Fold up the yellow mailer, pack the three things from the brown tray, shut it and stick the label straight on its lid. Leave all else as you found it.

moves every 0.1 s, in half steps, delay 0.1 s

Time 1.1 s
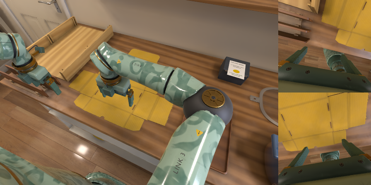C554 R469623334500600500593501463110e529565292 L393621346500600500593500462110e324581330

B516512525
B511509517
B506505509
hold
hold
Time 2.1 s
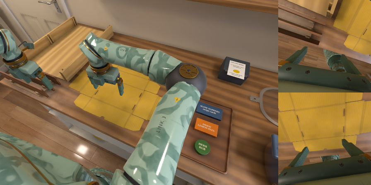C554 R462623343499600500595501468110e523565303 L385621350500600500594500467110e317581331

L514496523502516498500
L526494538502526496500
L535492551502536496500e535502529
L544490560502544496500e547500536
L550488568504552496500e556500539
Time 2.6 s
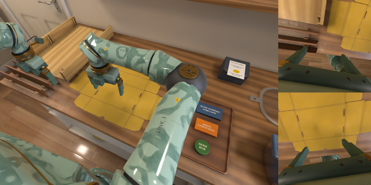C554 R462623343500600500595501468110e523565303 L392620361502600500583498444110e325582337

L557488575506560497500e566500542
L563488577506566497500e574500541
L567488574506570497500e580498539
L569488570506572499500e581496535
L568488564506572501500e585492530
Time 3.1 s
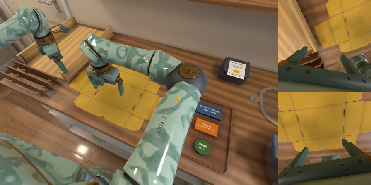C554 R462623343500600500595501468110e523565303 L409617380504600500537498407110e344581348

L566488558504570502500e585492524
L563490548504568502500e582490519
L558492539504562502500e576490513
L551492529504556504500e567488508
L542494522502548504500e559490505
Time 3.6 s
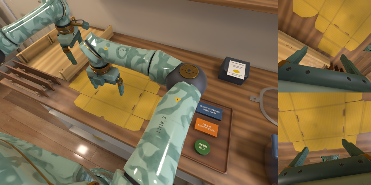C554 R462623343500600500595501468110e523565303 L424615392502600499480500402110e365578353

L534496517502540504500e548492502
L523496512502528502500e534492501
L514496505502518502500
L506498501502508500500
hold
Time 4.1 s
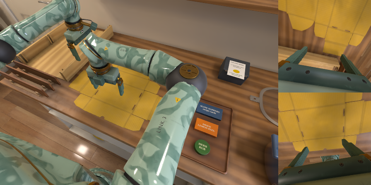C554 R462623343499600500595501468110e523565303 L430615395500600500458500409110e373577353

hold
hold
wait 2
L498498498
hold
L500498498
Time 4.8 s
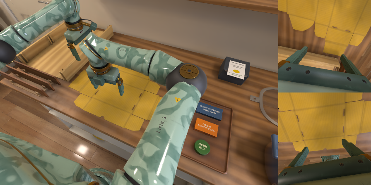C554 R462623343499600500595501468110e523565303 L429615395500600500458500409110e373577353

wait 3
R498500498
R496500498500500504500
R490502497499498508500e504500498
R486502495499498510500e504498498
R479504494499498514500e504498498
R475504494500498518500e510502495
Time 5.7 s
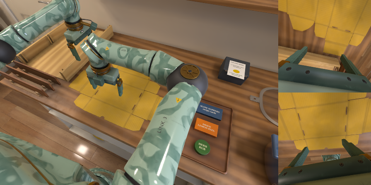C554 R460623342494600500595506469110e524565303 L430615395500600500458500409110e373577353

R469502493498498522500e508500495
R465500491498500526500e511504493
R459498490497502530500e511502493
R453496490497504534500e517508490
R449490493495508539500e517506490
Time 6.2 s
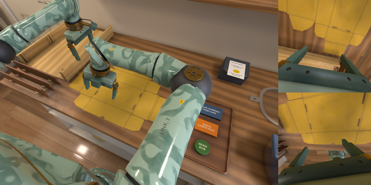C554 R451624340472596498591526468110e527566301 L430615395500600500458500409110e373577353

R447482495496510543500e519504488
R445476497496514547500e521504486
R444468501495518551500e521506486
R449460509493524553500e523506484
R453450518493530553500e519506486
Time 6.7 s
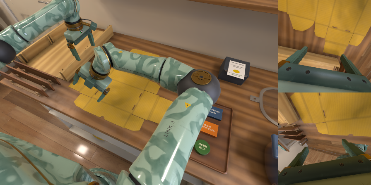C554 R437618340436577500569558457110e531567298 L430614395500600500458500409110e373577353

R463444530491536555500e524508482
R474440541491544555500e524510482
R491440553489550555500e522506482
R510442563487554553500e524508480
R531448575487562551500e524510480
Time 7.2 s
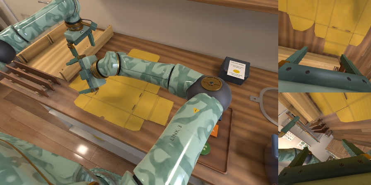C554 R430603350412541524516574435110e537568294 L430615395500600500458500409110e373577353

R554460583486568547500
R578472587484572544500e524510478
R600488583481574538500e522510478
R622508579477580534500
R631514576468584541500
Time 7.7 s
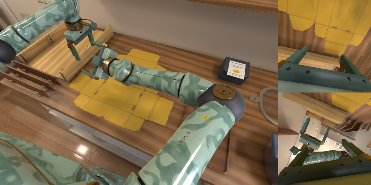C554 R449596372431516571448557436110e543570289 L430614395500600500458500409110e373577353

R622506577455580558500
R599496575449574577500
R582494567448570587500
R573502552448570591500
R564510536450568589500e482494518
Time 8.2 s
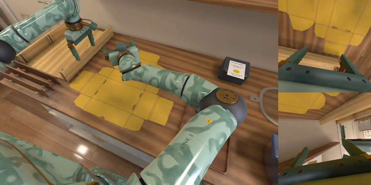C554 R476597390476526593403486479110e541572290 L430615395500600500458500409110e373577353

R554518521450566587500
R545520510452564585500
R540528494453564579500
R541532482452562569500e491502509
R551536465451562555500e498502502
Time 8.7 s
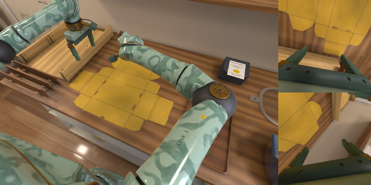C554 R489603394497557582447430548110e538571294 L430615395500600500458500409110e373577353

R566540450450560541500e506502495
R577538437451558531500e511500491
R572532429452552522500e513498487
R564524426453546518500e511498489
R550516427457540516500e511498487
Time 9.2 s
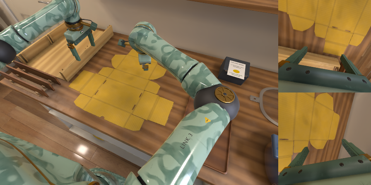C554 R506613379508587548504451587110e540571291 L430614395500600500458500409110e373577353

R542510430461534514500e509500491
R534504437465528513500e509500491
R529502443467522511500e507500491
R524496450473518509500e505498493
R520494456476516506500e505498493
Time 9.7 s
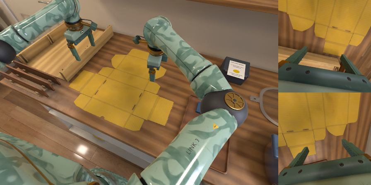C554 R516615363505599516533483593110e543571288 L430614395500600500458500409110e373577353

R517494462480512506500e505500493
R513494471484508505500e504500496
R510494477488506503500e504500496
R506496481490504503500
R505498489
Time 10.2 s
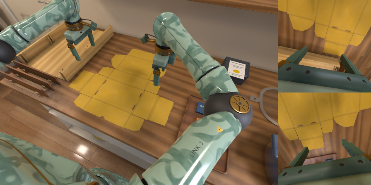C554 R519614355501600502541498591110e544571287 L430615395500600500458500409110e373577353

hold
R500498498
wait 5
R498498498
hold
hold
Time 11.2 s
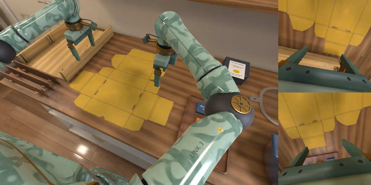C554 R519613354500600500542500591110e544571287 L430615395500600500458500409110e373577353

R494540501496530502479 L508542495496470500479
R490584503494560505460 L515584493492442501460
R489608507493574507464 L522608494490428501470
R489604507495572507481 L522604494490430501484
R488606503497564506500 L517606492492438501500
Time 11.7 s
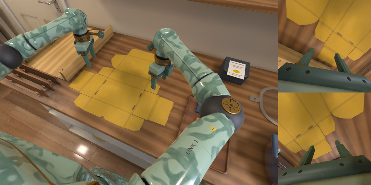C554 R517633355495600496578506562055e543579288 L433634394500600494502494400055e376585352

R488604501496550504500 L513604493494450501500
R494580501498528502500 L506578495498470500500
R498548500 L502548498
R498518498502502500500 L498520500
R498504498
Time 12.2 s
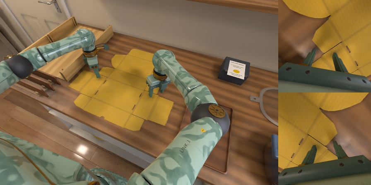C554 R516650356492600496591509541055e541587289 L435651393502600492526492404055e379593350

hold
hold
R492502503 L507502493
R484502505 L515500491
R482500506 L517498490498502498500
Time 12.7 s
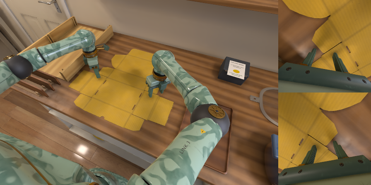C554 R515650356493600496591508541055e541587289 L436651392501600492526492404055e380594350

R488494503 L510494495
R490484503 L508482495
R488470503 L509470493
R484458503500492504500 L513458491500508498500
R486458503500482504500 L513458491498518498500
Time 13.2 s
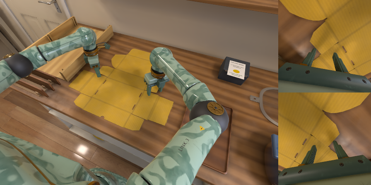C554 R514645356493600496591508541056e540585290 L437646392501600492526493404056e380591351

R505476493500462504500 L492476499498538496500
R528502481500442502500 L469504511498558496500
R534532481500432502500 L463532513500568498500
R521544490500434502500 L477544510500566500500
R506532497500448500500 L496532502500550500500
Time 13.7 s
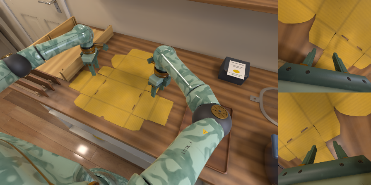C554 R518648354494600492562509578055e541588288 L432649393498600491479491403055e379594350

R494506505502466500500 L508506497500534500500
R484478505502480500500 L513476493502520500500
R477460508500488500500 L521458488502512500500
R461450516500490502500 L538450480500510498500
R446452525500490504500 L554454473498512498500
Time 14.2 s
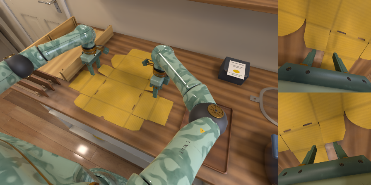C554 R516642355498600492546508588055e539586291 L435643393495600493461492408055e382591350

R429464533502492504500 L571468465498510496500
R425482537504496502500 L575484465500504496500
R423498537506498503500 L577498463499500494500
R425514533509500505500 L575512461501500490500
R432534528509500507500 L567534466501500488500
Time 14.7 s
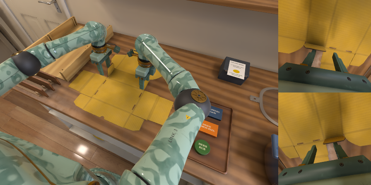C554 R498639364495600496543506590055e529585300 L454640384500600494458494410055e393589348

R444546525509500507500 L554548473501500488500
R461546518509500505500 L537546483501500490500
R477534510508500503500 L523536488501500492500
R488518503 L509518493
R498502498 L500502498
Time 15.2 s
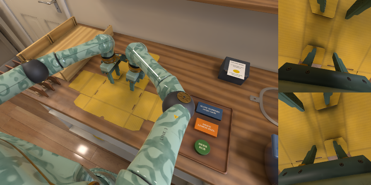C554 R489648368492600502543502590055e524591302 L462649380507600495458498409055e396596346

R509480493 L490480503500502502500
R527456486498500496500 L473454513500500504500
R554442473499500492500 L446440523505500506500
R571448459499500490500 L422448529507500507500
R569468443497502492500 L411468518507498507500
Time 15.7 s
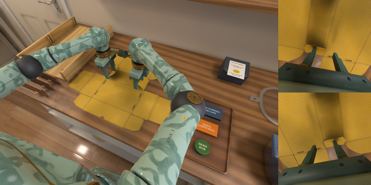C554 R498638363496600502543500590055e532585297 L452639384504600498458500409055e388591349

R551490425493508493500 L409488494503492508500
R520504408494520497500 L416504457499480506500
R490512394494534501500 L423514425494466505500
R475516382494544503500 L427520406492456503500
R469518378492548505500 L426520398492452503500
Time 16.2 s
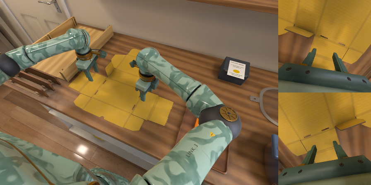C554 R502639340498600499562502579055e547583283 L432640372501600498478498402055e363592351

R467520377493548507500 L424520396490452501500
R467520377493548507500 L424520396490452501500
R468520374492548505500 L424522396490452501500
R469520384492546505500 L431522404492454503500
R479522426494530503500 L454524438494470503500
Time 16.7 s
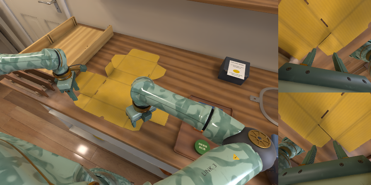C554 R494644309493600497588508546055e556583268 L413645346502600493521493402055e339591344

R491526469 L482526474
R499530494 L498530496
R500528500 L500528500
R500516498 L500518498
hold
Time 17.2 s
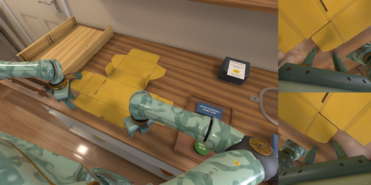C554 R493650305493600496591508542055e556586267 L411651343502600493526492404055e337594343

R500506498
R500506498498500502500
hold
hold
R486502503 L507504491
R475500508 L515500487
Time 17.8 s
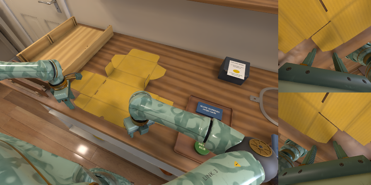C554 R493650305493600497591508542055e556586267 L411651343502600493526493404055e338594343

R475498510 L517498486
R487494507500500502500 L511494493
R492484503 L509482493
R490470503 L511470491498504496500
R486460503502492502500 L513462489498510496500
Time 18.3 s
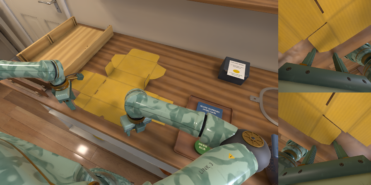C554 R490648307493600496591508540056e555584271 L413649342501600493527493404056e340592344

R486460503500484504500 L513460489498518496500
R505478493500462504500 L492478499498538498500
R528504481500442504500 L467504511498558498500
R532532481500432504500 L463532515498566498500
R521544488500434502500 L479546510500566498500
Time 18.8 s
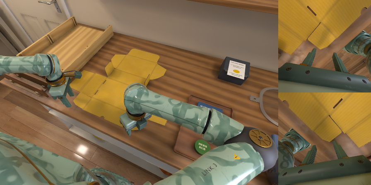C554 R493644305494600494575509566055e556584267 L410645343499600492496492400055e337592343

R506532497500450500500 L496534502500552500500
R494506505502466500500 L508506497500534500500
R487478507502480500500 L513478493500520500500
R479460510500486500500 L521460488500512500500
R461452518500488502500 L538452478498510498500
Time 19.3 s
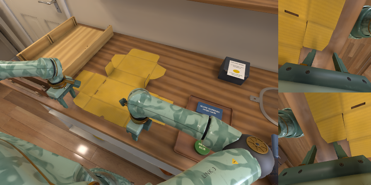C554 R494646305497600492548509587055e555585270 L409647344496600493463491408055e340592344

R446454525500488504500 L554454471498512496500
R429468533503492506500 L569470464498510496500e564492524
R427482537504496502500 L571482465500504496500e572498522
R427496535506498503500 L575494463501502494500e570508516
R427514533509500505500 L573514461501500490500
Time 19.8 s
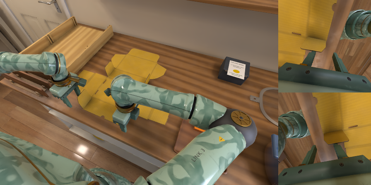C554 R479637312497600493543507590055e545580286 L424638337497600494458493410055e355589350

R432534530509500507500e461546536 L567534466499500488500
R444546525509500507500 L556548473499500488500
R461546518509500507500 L539546482501500490500
R477536510509500505500 L521536488503500492500
R490520503 L508520495
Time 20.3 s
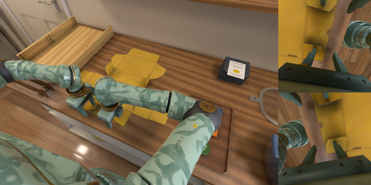C554 R465647318492600500543504590055e537591292 L438648330505600494457497410055e364600348

R498502500 L500502498
R509480493500500500500 L488480503
R527456487498500498500 L473454513500500504500
R554442473499500494500 L448442525505500506500
R571448461499500490470 L429448533507500507475e438456502
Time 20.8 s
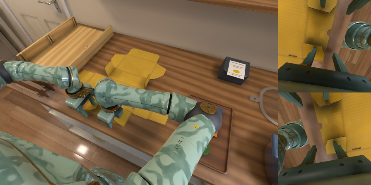C554 R468642317493600502543502590055e541585289 L435643332506600496457499410055e359593350

R564468450503500488500 L431468536511500505500
R541490448505500486460 L452486543514500503478
R514508453505500489475 L492496567508500499500
R493518465503500494500 L531498594499500494492
R473520486 L549502602495500490500
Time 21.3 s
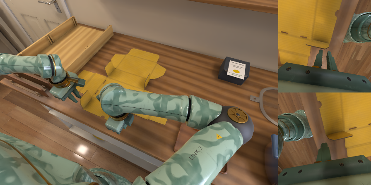C554 R479638305502600506543494590000e547580283 L425637345504600503457505410004e351591348

R464518501 L553502594495500488495
R472510505 L562502561493500485500
L579502527490502479500e552532499
L604504499486502473500e564542494
L623508483481500468500
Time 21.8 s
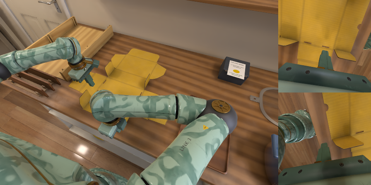C554 R473641305503600506543494590000e543581288 L442638361517598495457503410000e364598349

L628516470481500468500
L623522461483500469500
L618528449486500473500
L606530446490500477500
L567520464495498484500
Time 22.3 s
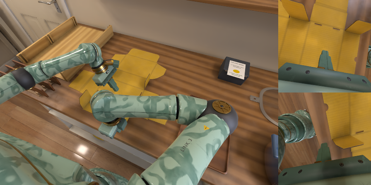C554 R473641305503600506543494590000e543581288 L473644352541589479457499410000e383609344

L527506486
hold
hold
R505500508 L504514500
R510500517502500498500 L504528504502500498500
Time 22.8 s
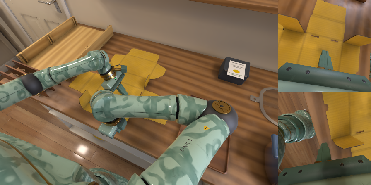C554 R473641305503600506543494590000e543581288 L479646349545587479458500409000e385611342

R510500521 L502532504
R508498519e506510495 L500522500
R508492517e504504496 L500514498
R510484517
R510474521
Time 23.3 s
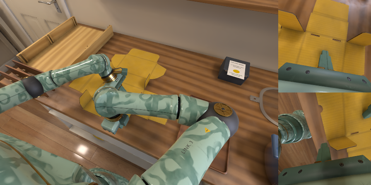C554 R476640310504600507543493590000e544581287 L479650350547586479458501409000e385613341

R510470523
R515466535
R522464546
R532468563
R537478575
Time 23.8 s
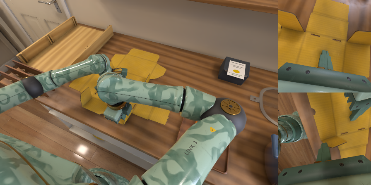C554 R479632318503600506543493590000e544575287 L479650350547586480458501409000e385613341

R538496581
R538508583
R545504592512498495500
R550492604523498490500e493518509
R552484610525500490500e487518513
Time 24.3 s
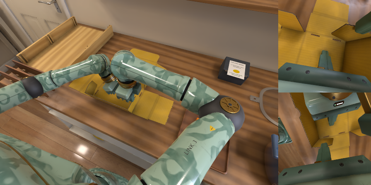C554 R490629340505599510542488590000e543577289 L479650350547586479458501409000e385613341

R552488610521500490500
R552494610517500492500
R550498608513500493500
R550500608514500495500
R548500604514500495500
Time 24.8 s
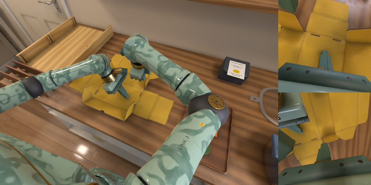C554 R503627368512596524541473587000e535581295 L479650350547586479458501409000e385613341

R542510587512500495500
R530526566510500495500
R517560537
R505584512
R495564490
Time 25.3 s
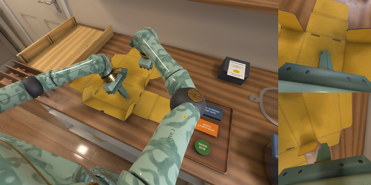C554 R511635384515594530540467585000e528588300 L479650350547586479458501409000e385613341

R490524481
R490492479
R490480481
R488474479
R486470473
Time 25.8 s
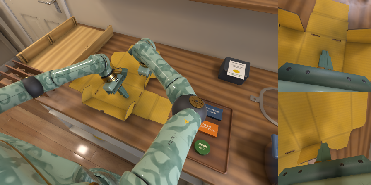C554 R509638380515594531540465585000e531588297 L479650350547586479458501409000e385613341

R482466461
R477466450500500500500
R472474440504500498500
R470486438508500497500
R470502440512500495500
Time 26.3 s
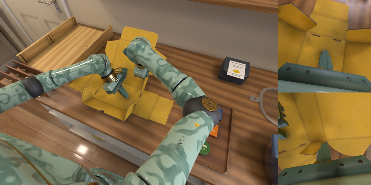C554 R503630369517592535539461584000e539585292 L479650350547586479458501409000e385613341

R475512446512500495500
R478520454508500495500
R483524465504500498500
R490520481
hold
